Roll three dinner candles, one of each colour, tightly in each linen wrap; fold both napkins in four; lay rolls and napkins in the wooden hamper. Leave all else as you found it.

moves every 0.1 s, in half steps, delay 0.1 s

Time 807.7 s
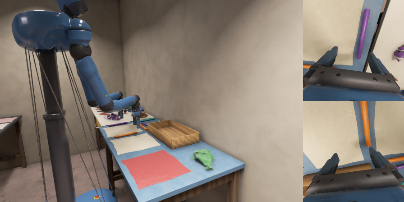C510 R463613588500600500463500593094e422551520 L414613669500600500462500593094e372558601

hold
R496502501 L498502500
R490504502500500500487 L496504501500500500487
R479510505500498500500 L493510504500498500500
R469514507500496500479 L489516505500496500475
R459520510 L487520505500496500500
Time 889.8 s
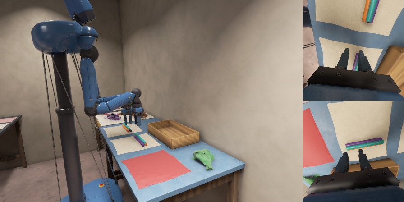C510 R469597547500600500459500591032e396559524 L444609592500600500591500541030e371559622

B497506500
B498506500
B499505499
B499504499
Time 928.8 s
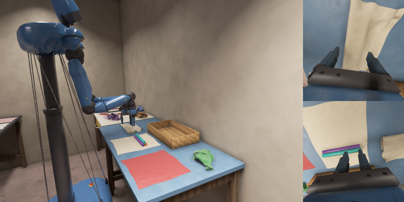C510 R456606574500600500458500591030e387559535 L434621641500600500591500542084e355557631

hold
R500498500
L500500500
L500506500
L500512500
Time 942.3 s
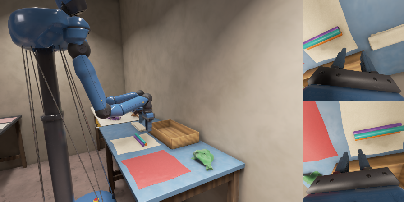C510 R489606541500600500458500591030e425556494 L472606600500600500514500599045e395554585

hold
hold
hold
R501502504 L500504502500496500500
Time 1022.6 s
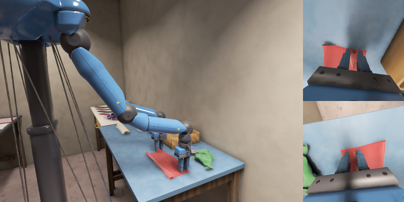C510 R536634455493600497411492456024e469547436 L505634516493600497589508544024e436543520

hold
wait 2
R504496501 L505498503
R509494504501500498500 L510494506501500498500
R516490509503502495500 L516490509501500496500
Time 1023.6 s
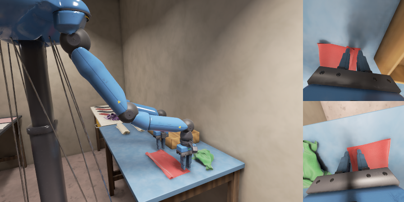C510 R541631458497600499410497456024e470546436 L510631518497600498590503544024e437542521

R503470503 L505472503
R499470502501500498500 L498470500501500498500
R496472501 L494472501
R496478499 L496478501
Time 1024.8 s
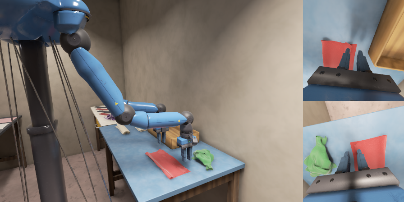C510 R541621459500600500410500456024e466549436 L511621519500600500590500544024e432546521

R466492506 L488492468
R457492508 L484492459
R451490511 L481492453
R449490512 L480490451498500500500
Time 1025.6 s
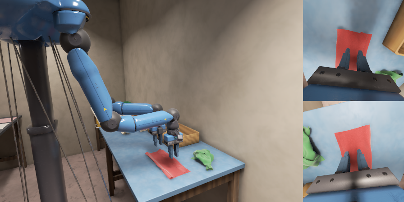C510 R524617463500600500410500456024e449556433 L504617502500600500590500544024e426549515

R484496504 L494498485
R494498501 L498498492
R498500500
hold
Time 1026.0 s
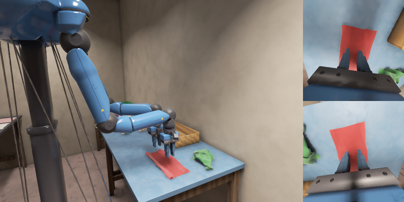C510 R520617464500600500411499455024e447556432 L503617498500600500590500544024e425549514

hold
R498504500 L498504500
R498516500e498518499 L498518500e500518500
R500534500e498536499 L500534500e500536500
R500546500e500544500 L500546500e502544500
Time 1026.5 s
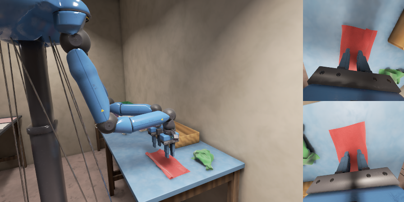C510 R519618464500600500411499455024e446558432 L503618498500600499590500544024e425551514

R502548500e500542500 L502548500e502540500
R500546500e500540500 L500546500e502540500
R500536500e498540499 L500536500e500540500
R498520500e498536499 L498522500e498536500
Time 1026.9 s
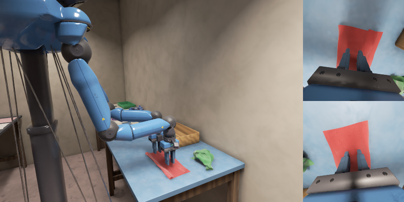C510 R520629464499600500411499455024e447567432 L503629498500600499590500544024e425560514

L498506500
R500500500
hold
hold
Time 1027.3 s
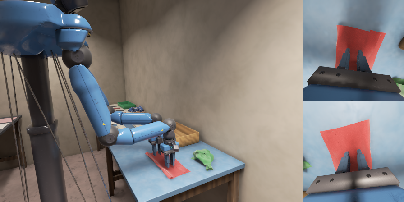C510 R519631464499600500411499455024e447571432 L503631498500600499590500544024e425565514

hold
R500504500 L502504500
R502508501 L502508501
R505512503 L507510503
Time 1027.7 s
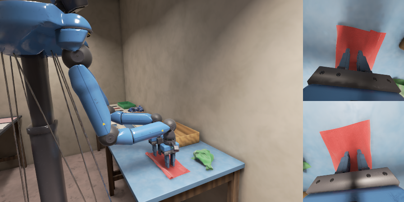C510 R520632464499600500411499455024e447571432 L503632498500600499590500544024e425564514

R510512506 L511512504
R514506509 L516508507
R519502510 L519502510
R521500510 L521500511
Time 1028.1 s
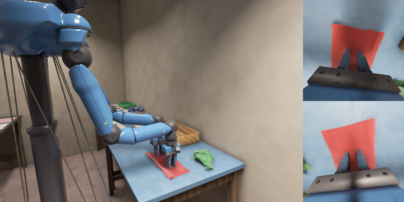C510 R522634466499600500411499455024e449571433 L506634499500600499590500544024e428563514

R523500511 L521500511
R521500511 L521498511
R521498511 L521498511
R521498510 L521498511
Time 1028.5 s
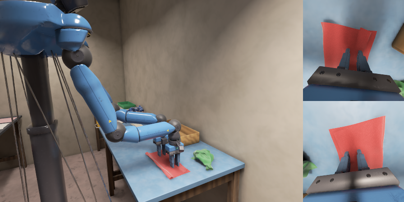C510 R526634468499600499411499455024e454569436 L510634501500600499590501544024e433560514

R521498510 L521500511
R519500510 L521500511
R521500511 L521498510
R521500511 L521498510
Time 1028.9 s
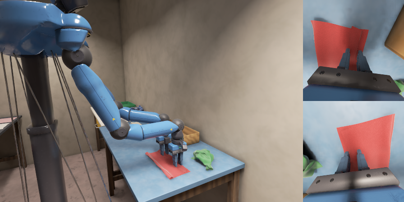C510 R532634470499600499411499455024e459567438 L515634504500600499590501544024e438556515

R521498511 L521500511
R521498511 L521500511
R521498510 L523498509
R518496508 L519496510
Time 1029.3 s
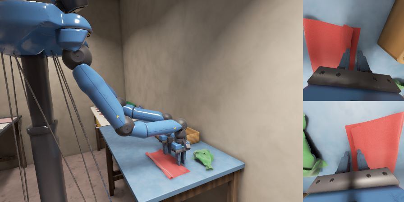C510 R536634473499600499411499455024e464564440 L520634506500600499590501544024e444552515

R516492509 L514492509
R512484506 L511484504
R505480503 L507478503
R504478501 L504476501
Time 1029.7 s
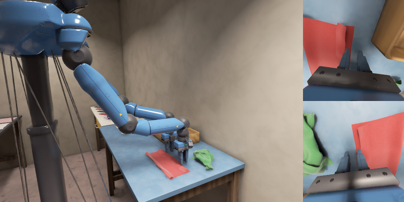C510 R540632474499600500411499455024e468561442 L523632508500600499590500544024e448548516

R504476501 L502478501
R502482501 L502482501
R502488501 L502488501
hold
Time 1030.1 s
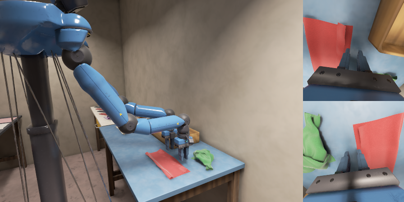C510 R540628474499600500411499455024e468561442 L524628508500600499590500544024e447549516

hold
hold
R496500493 L492500502
R494500481500500500497 L481500506500500500497
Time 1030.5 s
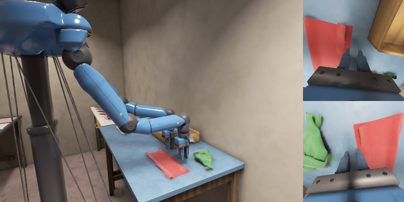C510 R540627474499600500411499455024e468561442 L524627508500600499590500544024e447549516

R488500468 L467500510
R486500458 L456500514
R482502451500500500496 L448502516500500500497
R482502451500500500496 L448502516500500500495
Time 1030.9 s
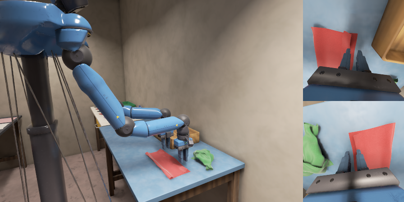C510 R538628467499600500411499455019e465564439 L516628511500600499590500544019e439556518

R481506453500500498500 L449506510
R478512460501500498500 L452512505502500500500
R477520471 L459522501
R481526482500500498500 L470526497
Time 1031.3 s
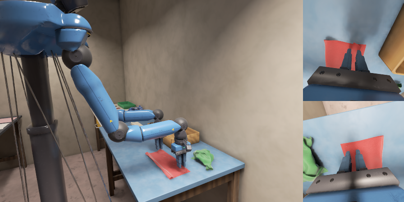C510 R534630457501600501410501455017e458568433 L505629513501600500590499544016e427564519

R490526492500502498500 L483524496
R495520497500502500497 L494520499500498500500
R500510498500500500500 L498512500
R500502500
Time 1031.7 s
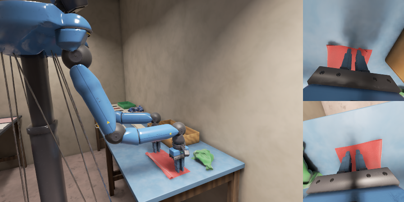C510 R531635455501600501410501456017e455569432 L502634512501600500589499545016e423566519

hold
L500498500
hold
hold
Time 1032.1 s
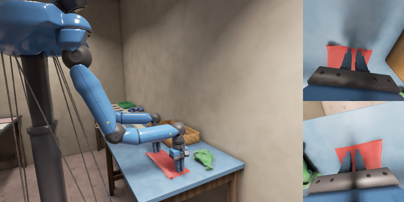C510 R531635455501600501410502456014e454569432 L502634512501600500589499545016e423566519

hold
R500502500 L500500500
R500504500 L500502500
R500506500
R500508500 L500502500
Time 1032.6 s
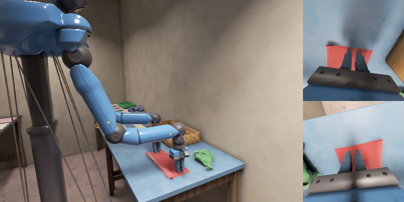C510 R532635456501600501410501456014e455569432 L502635512501600500589499545016e423566519

R500508500 L500502500
R500510500 L500504500
R500510500500500500506 L502504500500500500504
R502510501 L504502501
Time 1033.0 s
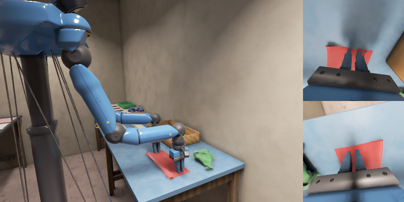C510 R532636456502600500410502456014e455569432 L502635512501600500589499545016e423566519

R505508503500500502511 L507504503500500500509
R505508503 L507504504
R505508503500500500511 L507504503500500500505
R504508501 L507504503
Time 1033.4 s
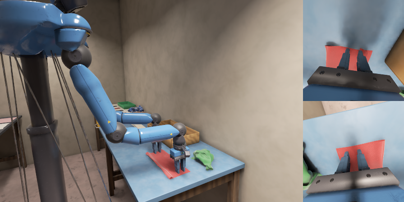C510 R533635456502600500410502456029e456568432 L503635513501600500589499545030e424565519

R504508501502500501505 L505504503500500500505
R507508503 L505506503
R507508503500500500506 L507506503500500502505
R507508503 L507504504
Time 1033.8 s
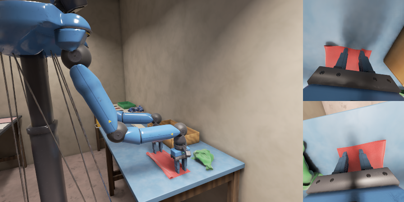C510 R534635457501600501410502456039e457568433 L504635513501600500589499545039e425565519

R505508503500500500505 L505504503500502500506
R505508503 L505506503
R505510503500500500506 L505506503500500500505
R507510503 L505506505
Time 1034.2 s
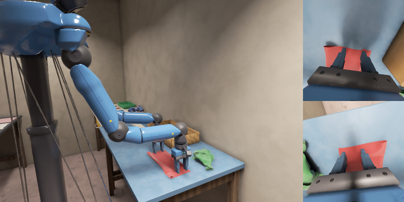C510 R535635457502600500410502456049e458568433 L505635514501600500590499545050e426564519

R507508503502500500506 L505504505500500502505
R509508502502500500500 L507506504
R504510501500500500497
L502504501
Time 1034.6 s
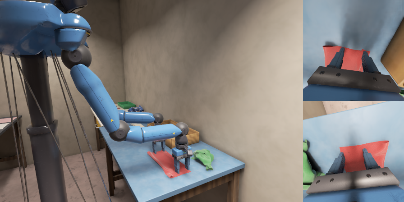C510 R536635458501600501410501456055e460567434 L506635515501600500589499545054e427563520

R502510501502500500490
hold
R500510500500500500509
hold
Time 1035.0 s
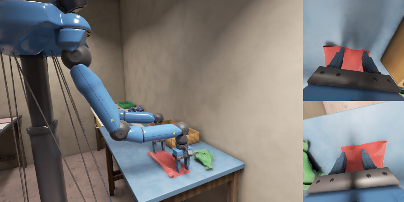C510 R536635458501600501410501456046e460567434 L506635515501600500590499545054e428563520

hold
hold
hold
hold
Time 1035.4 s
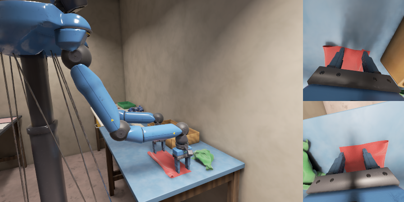C510 R536635458501600500410501456055e460567434 L506635515501600500589499545054e428563520

hold
R500502498 L500496500
R498492499 L500486500
R496474499 L497472503
R492460500 L489460505
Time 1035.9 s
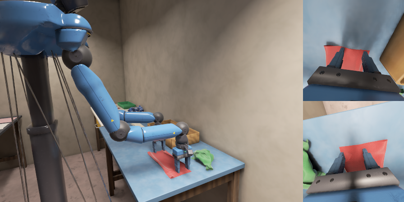C510 R536634458501600500410501456055e459567434 L507633515501600500589499545055e427564520

R484458500 L477458507
R475460498 L470462511
R473464498 L468464514
R475468500 L468468514
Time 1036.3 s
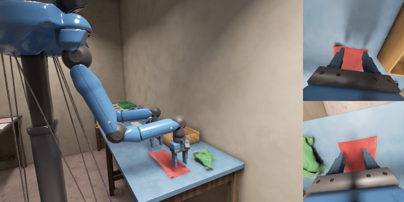C510 R533626457502600501410502456055e456569433 L502625516501600500589499545055e422566520

R481476498 L476478510500500500500
R487484499 L485486508
L493492504
hold
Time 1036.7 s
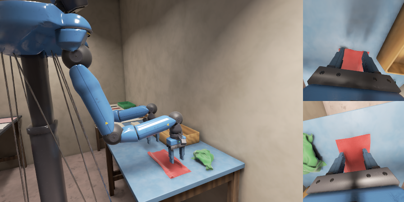C510 R528620457502600501410502456055e452570432 L497620519501600500589499545055e417568521

R500500500
hold
L500500498
R495502497 L499502494
R492504492500502500496 L497506488500500500496
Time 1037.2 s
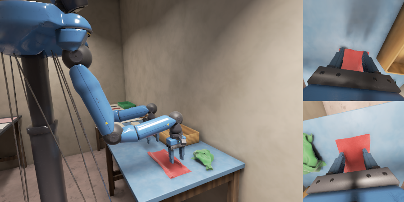C510 R528620457501600501410501456055e452570432 L497620519501600500589499545055e417568521

R487508487 L495510477
R481512482500502500494 L492512467500502500494
R479514478 L492514465
R479514478500502502496 L489516463500502502494
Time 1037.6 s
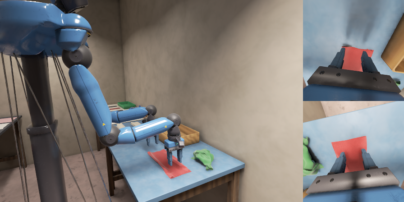C510 R525623454501600501410501457049e449571430 L496622513501600500590499544049e416569520

R479514478 L490518465
R479516480498502500500 L492518467498502500500
R482522486498502500500 L494522473
R486528491 L495528479500502500500
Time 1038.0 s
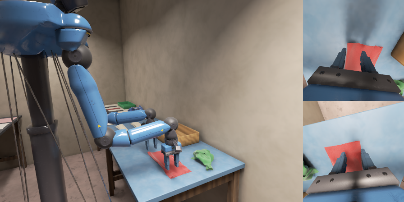C510 R520626450500600500409500458045e444572428 L494626506500600500590500543045e415569518

R491532496 L498534484
R493534497 L500534490
R496528499 L499526494
R496518501 L499516496
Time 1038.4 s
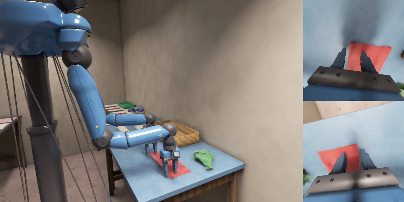C510 R518633449500600500409500458045e441573427 L493633503500600501591500542045e415569517

L500508498
L500502500
hold
hold
R500500498500502500497 L498500500500500500497
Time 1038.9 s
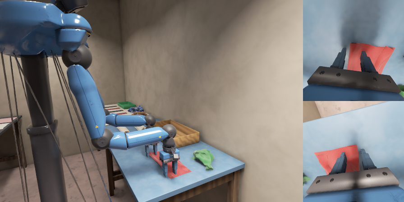C510 R518635449500600500409500458045e441573427 L493635502500600500591500542045e415569517

hold
R498500499 L498500499
L498498499500500500497
R498500500 L498498499500500500497
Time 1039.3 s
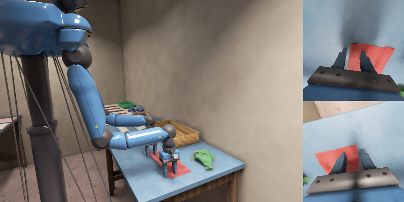C510 R518635448500600500409500459043e441573427 L493635502500600500591500542041e415569517

R498498500500500500497 L498500499
R498498499 L498500499500500500497
R498500499500500500497
R498500499 L498500500500500500497
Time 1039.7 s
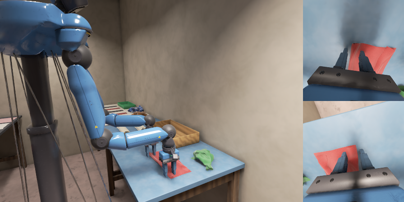C510 R517635448500600500409500459036e440573427 L492635502500600500591500542036e414569517

R498500499500498500497 L498500500
L498498499500500500497
R498498500500500500497 L498498499
R496498501 L498500499500500500497
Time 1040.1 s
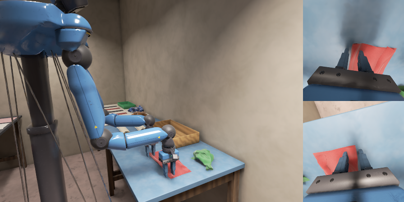C510 R517635448500600500409500458030e440573427 L492635502500600500591500542030e414569517

R496500499500500500497
L498500500500500500497
R500500500500500500497
R500500500 L500498500500500500497
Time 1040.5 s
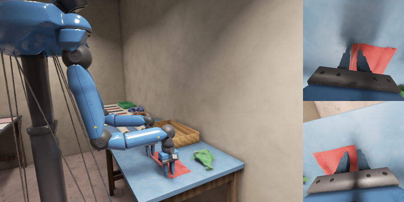C510 R516635448500600500409500458024e439573427 L492635502500600500591500542024e413569517

R500500500500500500497
L500500500500500500497
R500500500500500500497
L500500500500500500497
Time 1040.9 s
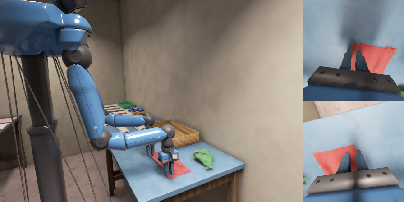C510 R516635448500600500409500459018e439573427 L492635502500600500591500542018e414569517

R500498500500500500497
L500498500500500500497
R500500500500500500497
L500500500500500500497
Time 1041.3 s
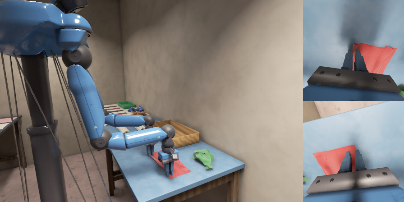C510 R516635448500600500409500459015e439573427 L492635502500600500591500542012e414569517

R498500500500500500497
L500500500500500500497
R500498500500500500497
hold
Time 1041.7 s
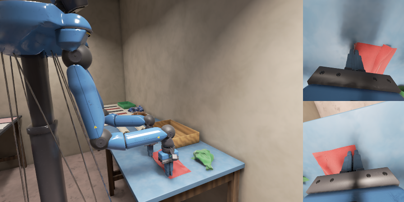C510 R516635448500600500409500459001e439573427 L492635502500600500591500542002e414569517

hold
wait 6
R500496500
R500492500500500500507
R500488500
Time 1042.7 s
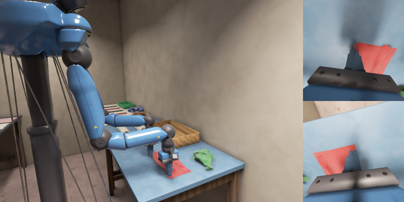C510 R516634448500600500409500459000e439573427 L492635502500600500591500542002e414569517

R500486500500500500518
R502490501
R504496501500500500514
R504500501
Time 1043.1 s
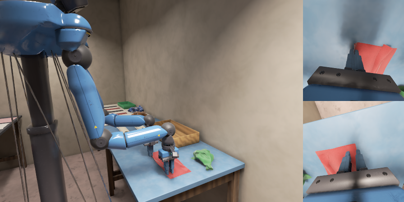C510 R517632448500600500409500459025e440573427 L492635502500600500591500542002e414569517

R504500501500500500514
R504500501
R502502501
R502508501
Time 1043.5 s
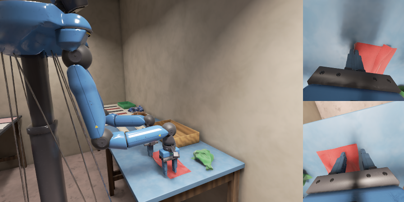C510 R518632448500600500409500459045e441573427 L492635502500600500591500542002e414569517

R502514501
R500514500
R500510500
hold
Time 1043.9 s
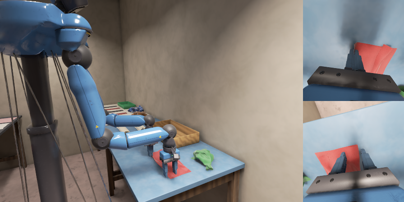C510 R518635449500600500409500459045e441573427 L492635502500600500591500542002e414569517

hold
hold
R498500500500500500495
R496500499
R496500499500500500494
